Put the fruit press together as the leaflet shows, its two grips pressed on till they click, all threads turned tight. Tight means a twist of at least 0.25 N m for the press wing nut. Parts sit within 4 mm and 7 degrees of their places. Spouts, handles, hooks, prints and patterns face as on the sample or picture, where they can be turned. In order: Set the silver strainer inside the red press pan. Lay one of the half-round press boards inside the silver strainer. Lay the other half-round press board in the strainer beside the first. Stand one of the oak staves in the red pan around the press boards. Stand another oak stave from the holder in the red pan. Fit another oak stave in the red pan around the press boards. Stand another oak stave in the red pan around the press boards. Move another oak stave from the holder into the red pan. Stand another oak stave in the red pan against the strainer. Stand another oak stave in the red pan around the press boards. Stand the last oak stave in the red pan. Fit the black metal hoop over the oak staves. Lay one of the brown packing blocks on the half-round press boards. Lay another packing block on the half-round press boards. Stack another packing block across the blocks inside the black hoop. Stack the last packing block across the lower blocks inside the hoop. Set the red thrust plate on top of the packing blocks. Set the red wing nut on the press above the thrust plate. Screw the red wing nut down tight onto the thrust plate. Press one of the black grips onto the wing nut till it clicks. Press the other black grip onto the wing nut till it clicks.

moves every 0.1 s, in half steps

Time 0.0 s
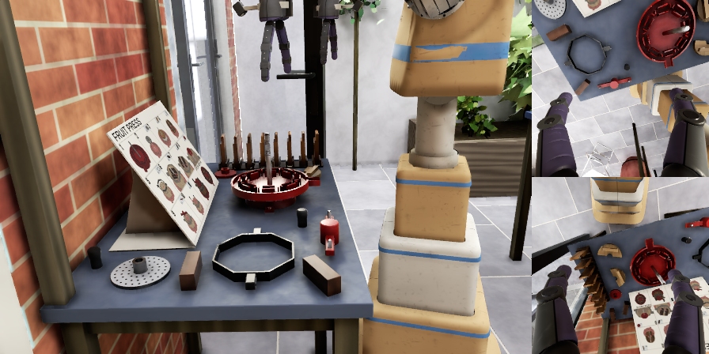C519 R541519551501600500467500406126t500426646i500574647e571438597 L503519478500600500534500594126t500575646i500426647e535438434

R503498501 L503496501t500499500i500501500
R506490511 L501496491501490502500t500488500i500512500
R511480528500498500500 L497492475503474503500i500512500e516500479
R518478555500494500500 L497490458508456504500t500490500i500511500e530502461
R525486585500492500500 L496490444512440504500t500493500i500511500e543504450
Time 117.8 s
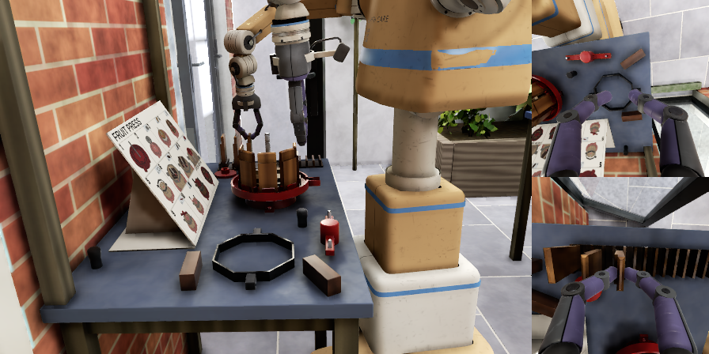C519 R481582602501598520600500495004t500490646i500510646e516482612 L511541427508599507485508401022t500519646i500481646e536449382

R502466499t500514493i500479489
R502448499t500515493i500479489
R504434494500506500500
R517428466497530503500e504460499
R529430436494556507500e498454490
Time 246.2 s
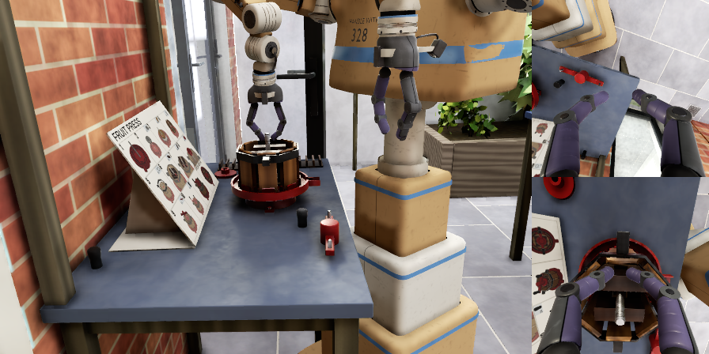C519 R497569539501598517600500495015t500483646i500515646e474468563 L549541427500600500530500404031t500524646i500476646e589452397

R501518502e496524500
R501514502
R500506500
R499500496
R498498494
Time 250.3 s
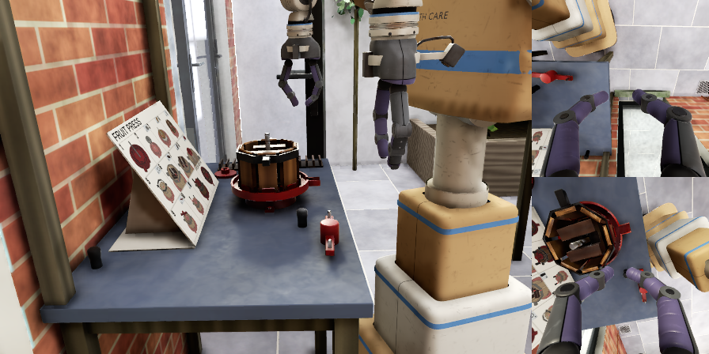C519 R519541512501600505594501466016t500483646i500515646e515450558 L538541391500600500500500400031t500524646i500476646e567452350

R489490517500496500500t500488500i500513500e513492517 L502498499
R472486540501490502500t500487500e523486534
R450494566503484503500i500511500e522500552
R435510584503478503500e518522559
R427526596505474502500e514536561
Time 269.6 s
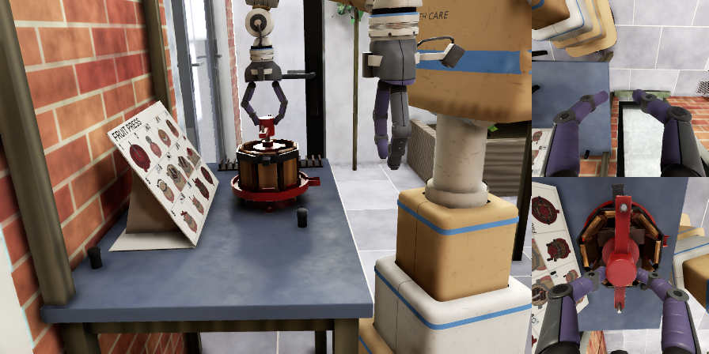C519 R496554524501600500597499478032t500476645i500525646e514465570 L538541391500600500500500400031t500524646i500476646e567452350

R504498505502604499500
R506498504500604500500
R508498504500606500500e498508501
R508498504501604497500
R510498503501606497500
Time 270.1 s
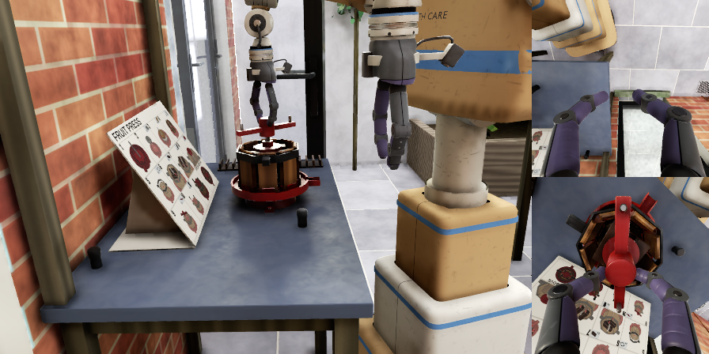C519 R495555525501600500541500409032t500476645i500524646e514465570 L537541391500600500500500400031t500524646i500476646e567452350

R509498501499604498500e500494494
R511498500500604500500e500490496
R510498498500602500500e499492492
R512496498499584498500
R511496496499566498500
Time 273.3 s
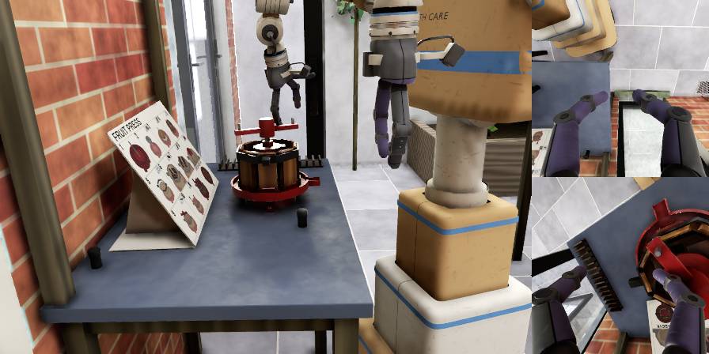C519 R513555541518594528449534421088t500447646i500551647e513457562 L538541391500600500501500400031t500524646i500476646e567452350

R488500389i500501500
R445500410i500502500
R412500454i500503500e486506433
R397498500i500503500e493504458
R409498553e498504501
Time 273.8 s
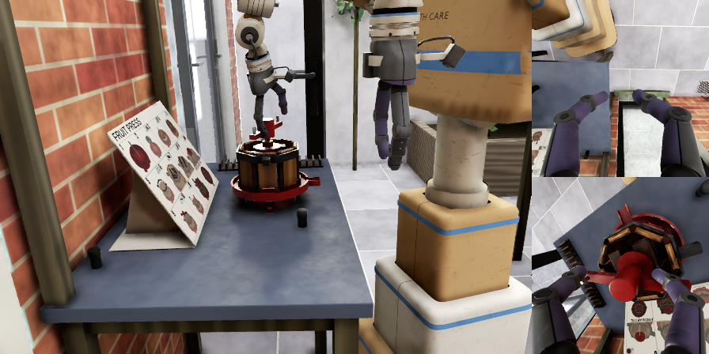C519 R499555523520594529450535421088t500447646i500552647e508459542 L538541391500600500500500400031t500524646i500476646e567452350

R442500590e504502539
R492500610i500501500
R539500603
R584500569
R607500528i500497500
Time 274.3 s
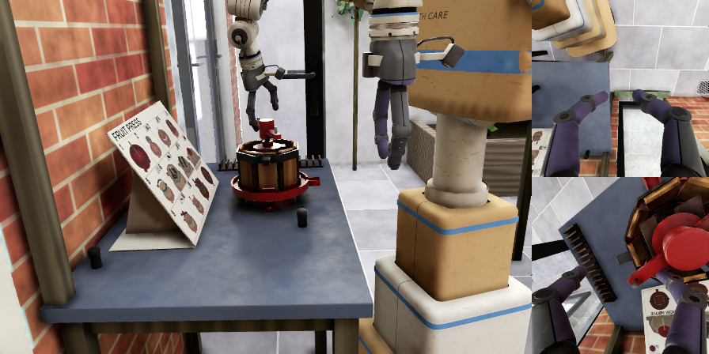C519 R499556545519594528449534420093t500447646i500556646e512458561 L538541391500600500500500400031t500524646i500476646e567452350

R605498471e506492504
R582498429i500497500
R534498397
R490498388
R442500413
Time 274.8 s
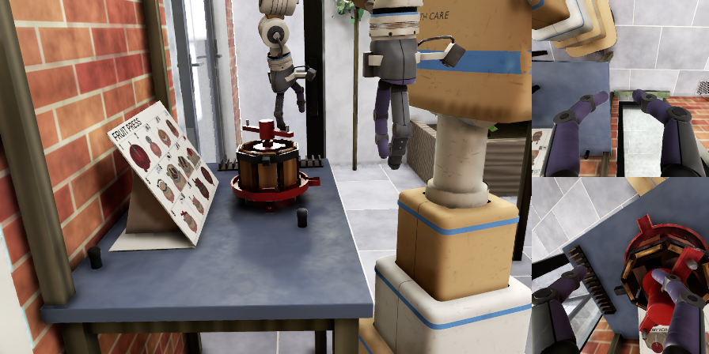C519 R513556529518594529449534421087t500447646i500551646e510457551 L538541391500600500501500400031t500524646i500476646e567452350

R410500448i500502500
R400500506e494506466
R411498553i500503500e498504501
R447498592e505504547
R488500611
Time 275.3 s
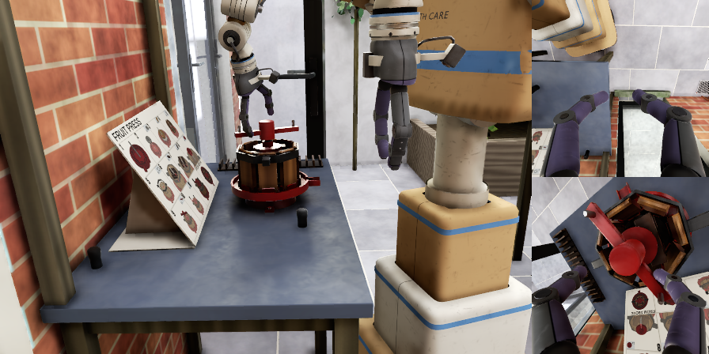C519 R492556531520594528450534421091t500447646i500554646e508459546 L538541391500600500500500400031t500524646i500476646e567452350

R542500602
R583500574i500499501
R606500520i500498501
R605498471i500497501
R578498424i500497500e484494451
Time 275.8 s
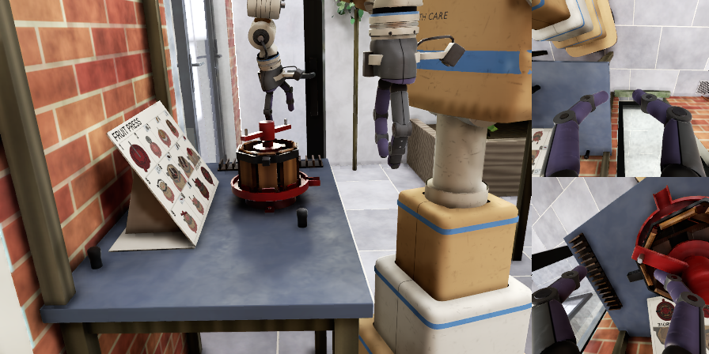C519 R510557544518594528449533421090t500447646i500554647e513458564 L538541391500600500501500400031t500524646i500476646e567452350

R538498396e471494411
R485498392
R441498411
R408500455i500503499
R398500506
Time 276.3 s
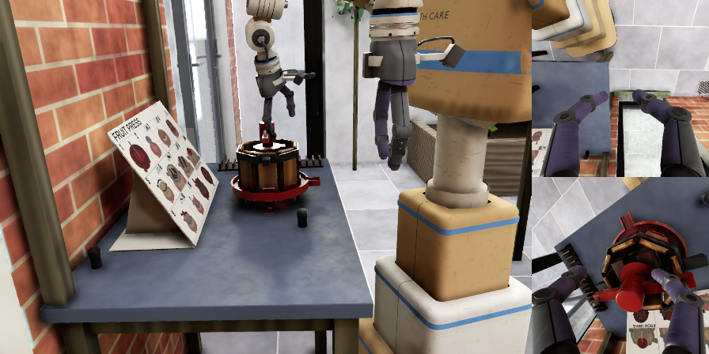C519 R504557522519594529450535421087t500447646i500551647e508459543 L538541391500600500500500400031t500524646i500476646e567452350

R413500558
R445500593i500503500e507498540
R496500610
R545500603
R586500564
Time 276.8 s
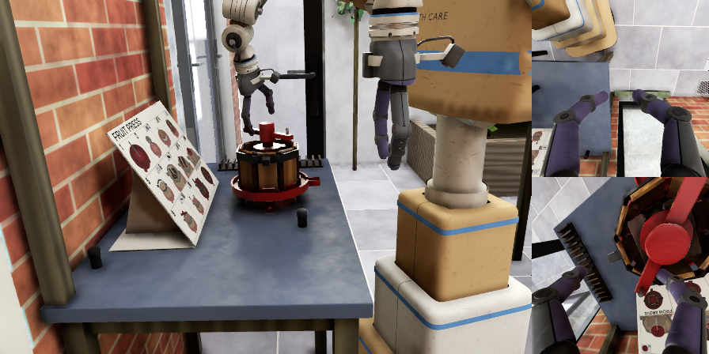C519 R495557543519594528450534420093t500447646i500557646e511458556 L538541391500600500500500400031t500524646i500476646e568452350

R605500523i500497500
R594498484i500496500e507494512
R570498463
R539496466
Ri500499501
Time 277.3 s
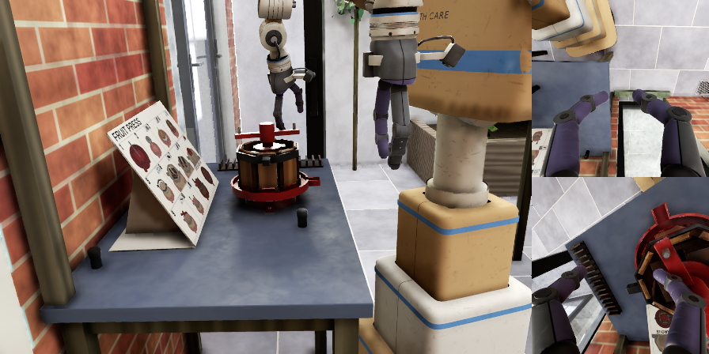C519 R514558541518594529450534421089t500447646i500553646e513457561 L538541391500600500501500400031t500524646i500476646e567452350

hold
R503498501500500500500i500500501
R503498501
hold
Ri500500499
hold
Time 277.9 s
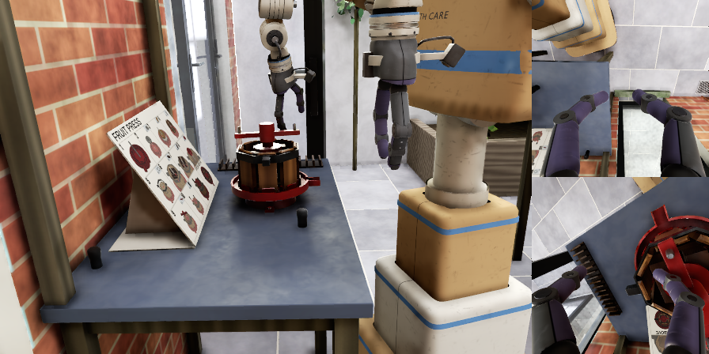C519 R514558541519594529450534421089t500447646i500552647e513457561 L538541391500600500500500400031t500524646i500476646e567452350

hold
R501498502
hold
hold
hold
R509498479
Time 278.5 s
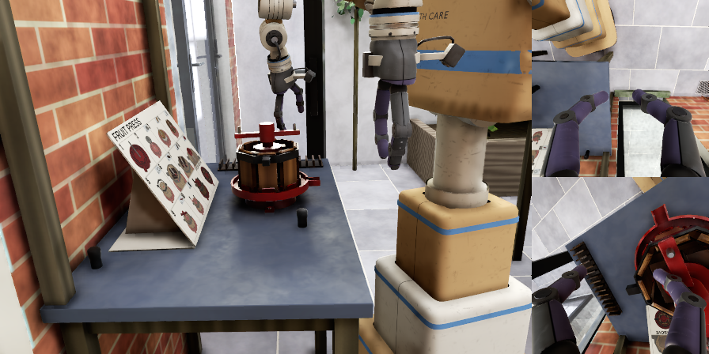C519 R514558541519594529449534421089t500447646i500553646e513457561 L538541391500600500500500400031t500524646i500476646e567452350

R514498458
R506500436
R492498426i500502500
R477498434
R468498450i500503500
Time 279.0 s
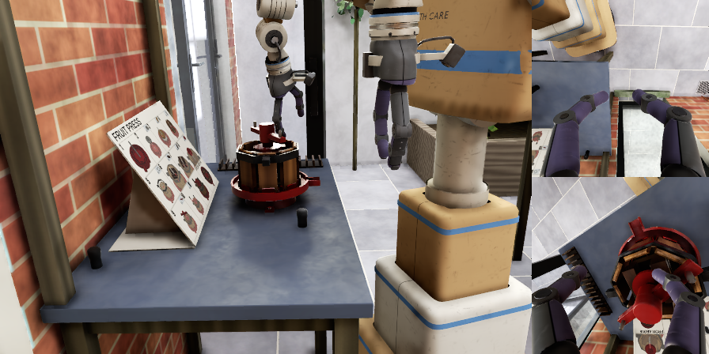C519 R512558526519594529450535421087t500447646i500550647e509458548 L538541391500600500500500400031t500524646i500476646e567452350

R467498470
R470498483i500506500e498498473
R475498490i500508500
R478498493i500510499
R482498498i500513499
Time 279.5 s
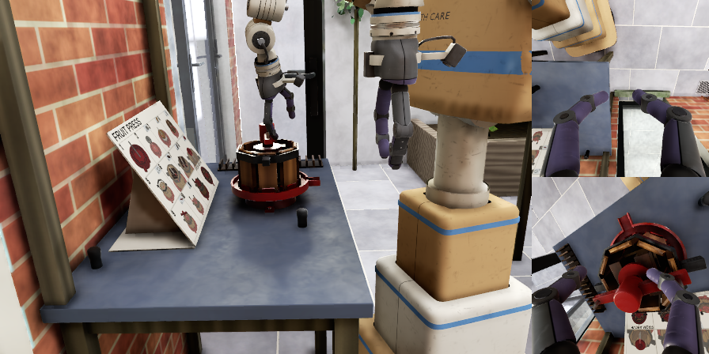C519 R506558522519594529450535420080t500447646i500544648e508458541 L538541391500600500500500400031t500524646i500476646e567452350

R483498500i500516498
Ri500519498
Ri500520497
Ri500522497
Ri500524496
Ri500526496
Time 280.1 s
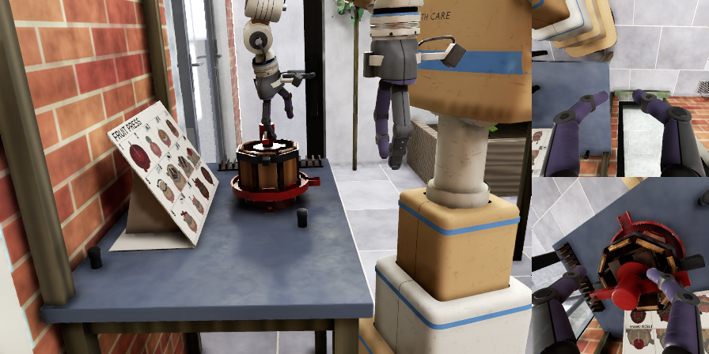C519 R505558522519594529451535420081t500447646i500544647e508458541 L538541391500600500500500400031t500524646i500476646e567452350

Ri500527495
Ri500529495
Ri500530494
Ri500531493
Ri500531493
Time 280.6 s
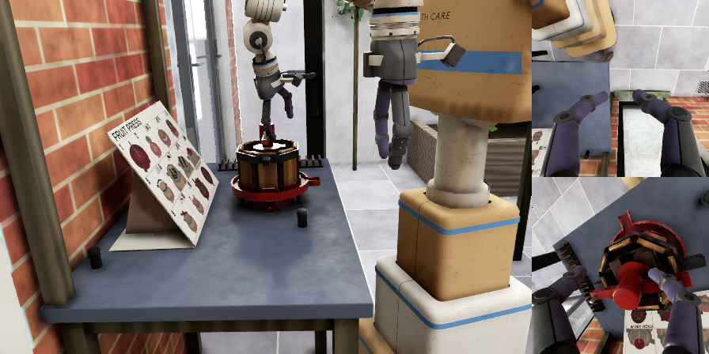C519 R505558522519594529451535420083t500447646i500547647e508458541 L538541391500600500500500400031t500524646i500476646e567452350

Ri500532492
Ri500533492
Ri500534491
Ri500534491
Ri500535490
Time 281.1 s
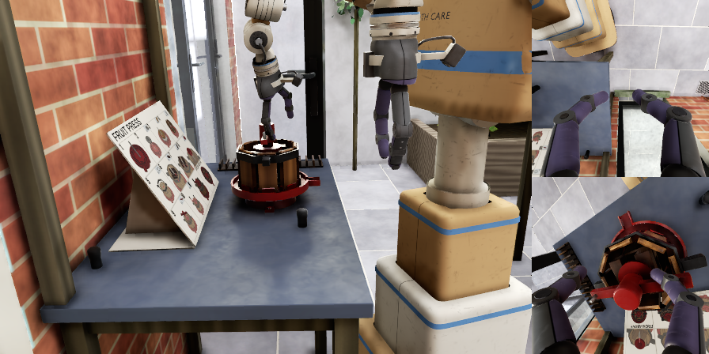C519 R506557522519594529451535420086t500447646i500550647e508458541 L538541391500600500500500400031t500524646i500476646e567452350

hold
R495500498i500534490
R509500501
R516490503i500532491
R512466504i500525492
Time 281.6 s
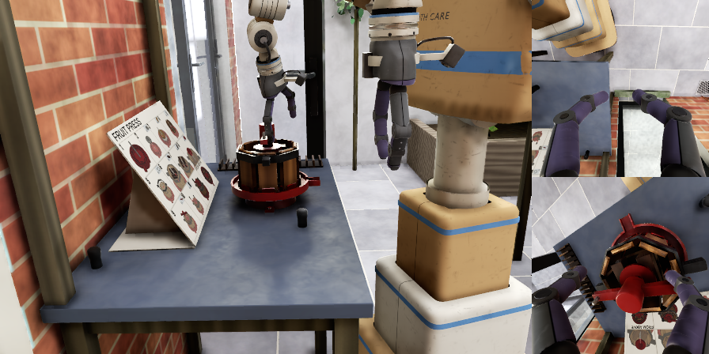C519 R508557522519594529451534420109t500447646i500572643e508458542 L537541391500600500501500400031t500524646i500476646e567452350

R507448491499502503500i500513495
R510450458495500504500i500504498
R518474427491496505500t500508500i500483505
R520516405485492506500t500506500i500474507e492510445
R520550399481490507500t500503500i500475506
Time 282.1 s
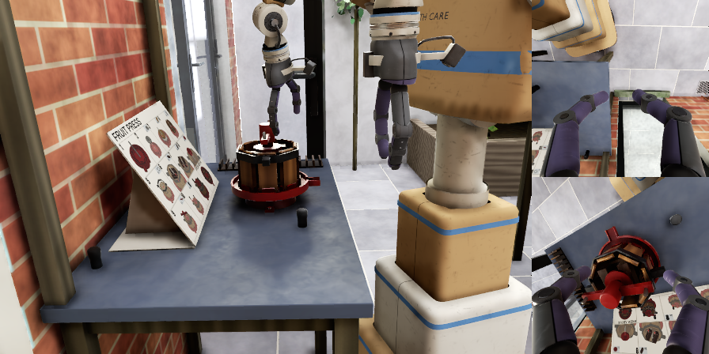C519 R510552506514596522453526416092t500452646i500562645e510453537 L538541391500600500500500400031t500524646i500476646e567452350

R519574397476488511500t500498500i500481503
R519584408474486512500t500498500i500485501
R517592419476486511500t500501500i500487500
R515598430479488512500t500504500i500488500e487574454
R510600447483490511500t500508500i500488500e490576463
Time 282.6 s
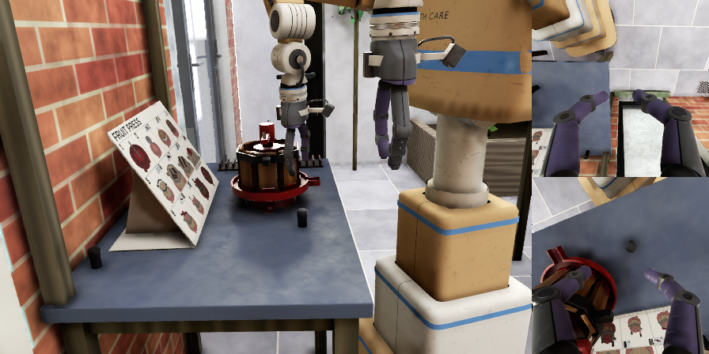C519 R514575484504600506461507408069t500454646i500539646e505469523 L538541391500600500500500400031t500524646i500476646e567452350

R507590467486492509500t500509500i500488500e495570474
R505568485489494506500t500508500i500495500e496560491
R503544497493496505500t500511500i500495500e496544501
R501520504t500501500i500498500e495526508
Rt500506499i500487498e498510505
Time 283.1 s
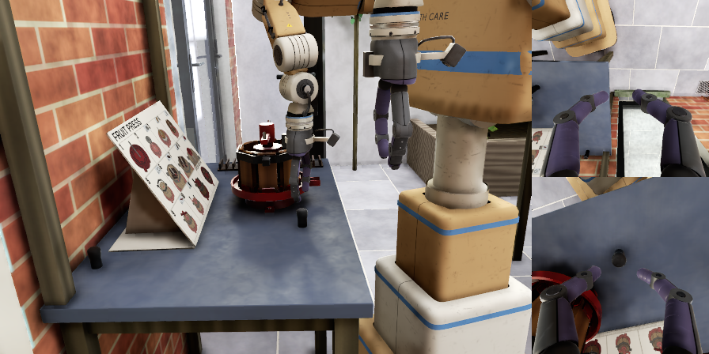C519 R514588481500600500465500406048t500465646i500530646e505482520 L538541391500600500500500400031t500524646i500476646e568452350

Rt500505500i500498500
R501498502t500505500
R501504502t500501500i500500501
R501518504t500502500i500502500
R504532505i500501500e500538504
